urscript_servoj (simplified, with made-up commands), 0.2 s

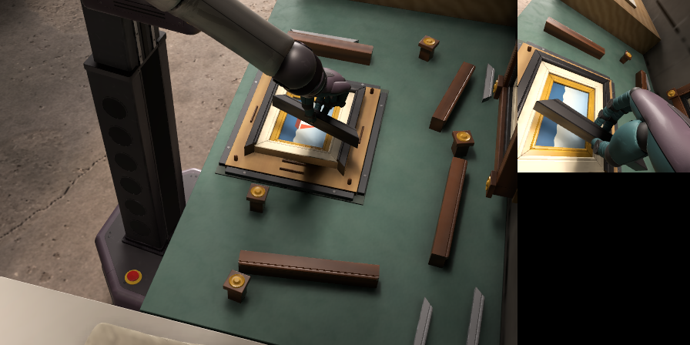R joints 76 68 51 117 -26 30 -93, 373 -71 110, 1 2 -100, 25 97 2, 15, tips 15 32 124, 24 61 125, 6 61 125, -10 42 56, -22 42 51. Torso joints 851. Base. Camera 629 -1014 1043, -25 61 -75, 93 38 0
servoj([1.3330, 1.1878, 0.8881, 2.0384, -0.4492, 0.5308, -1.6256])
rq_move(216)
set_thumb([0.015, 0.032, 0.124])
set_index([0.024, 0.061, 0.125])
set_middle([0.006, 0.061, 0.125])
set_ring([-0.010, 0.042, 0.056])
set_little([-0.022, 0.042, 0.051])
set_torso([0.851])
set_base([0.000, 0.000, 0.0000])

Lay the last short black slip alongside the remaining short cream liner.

servoj([1.3836, 1.2282, 0.9153, 1.8892, -0.4943, 0.8487, -1.8546])
rq_move(255)
set_thumb([0.017, 0.052, 0.117])
set_index([0.022, 0.051, 0.121])
set_middle([0.006, 0.052, 0.121])
set_ring([-0.010, 0.042, 0.057])
set_little([-0.021, 0.042, 0.051])
set_base([0.000, 0.000, -0.0001])
